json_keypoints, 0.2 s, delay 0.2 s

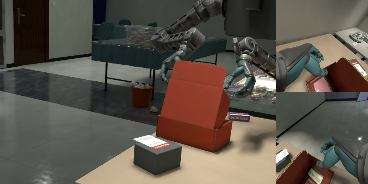R 512 -151 1032, 47 41 -78, 36 -90 -26, 35, tips 15 22 124, 21 72 125, 3 72 125, -12 73 122. L 486 117 1033, 64 -32 -70, -23 -95 23, 36, tips 15 -21 125, 21 -72 126, 4 -72 125, -12 -72 121. Base. Camera 1759 680 1312, -76 -61 -23, -64 77 6
{"right": {"points": [456.2, -200.1, 1125.6, 502.5, -126.2, 1038.7, 522.2, -175.3, 1024.7], "thumb": [15.1, 22.0, 124.0], "index": [20.7, 71.5, 125.1], "middle": [3.5, 71.9, 124.9], "ring": [-12.2, 72.8, 122.0]}, "left": {"points": [408.7, 156.0, 1116.6, 479.2, 90.7, 1039.5, 491.9, 143.3, 1026.7], "thumb": [14.8, -21.4, 124.6], "index": [21.1, -72.0, 125.6], "middle": [4.0, -72.1, 125.0], "ring": [-12.2, -72.5, 121.2]}, "base": [0.0, 0.0, 0.000]}

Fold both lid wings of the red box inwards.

{"right": {"points": [461.1, -195.3, 1105.4, 508.0, -121.4, 1018.7, 527.2, -170.9, 1004.4], "thumb": [15.3, 21.4, 124.0], "index": [20.7, 71.7, 125.0], "middle": [4.0, 72.4, 124.9], "ring": [-12.3, 73.1, 122.0]}, "left": {"points": [414.4, 153.1, 1095.2, 485.3, 87.4, 1018.8, 498.0, 140.4, 1005.6], "thumb": [14.8, -21.5, 124.6], "index": [21.1, -71.9, 125.6], "ring": [-12.2, -72.6, 121.3]}, "base": [0.1, 0.0, 0.000]}
